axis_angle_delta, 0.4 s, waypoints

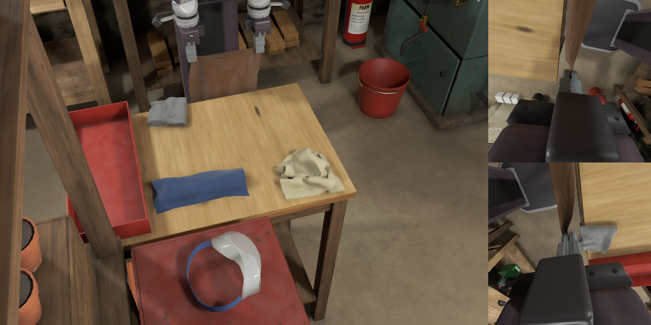R 289 -118 945, -1 0 -100, 100 0 -1, 2. L 295 97 941, 0 0 -100, -100 0 0, 3. Base. Camera 1597 -250 1874, -66 14 -74, 24 97 -3

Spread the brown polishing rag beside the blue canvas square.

right position: 1.2 -0.1 -8.4; rotation: -0.42 -0.91 0.04 0.4; gripper: 0.0
left position: 1.3 0.1 -8.5; rotation: -0.10 -0.99 -0.13 0.3; gripper: 0.0
base: 0.0 0.0 0.0
